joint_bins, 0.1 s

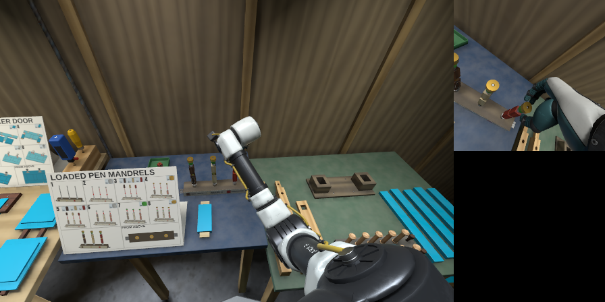R joints 25 21 93 4 -85 26, 538 -405 1005, -1 -1 -100, 88 -48 0, 28, tips 15 25 124, 23 68 126, 7 68 126, -10 41 62, -22 40 56. Torso joints 447. Base. Head -33 41. Camera 62 -51 1557, 63 -41 -66, -55 -84 0

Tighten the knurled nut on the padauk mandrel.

128 139 126 162 133 93 76 128 128 128 128 128 128 128 128 128 128 128 128 128 128 128 128 128 128 128 128 128
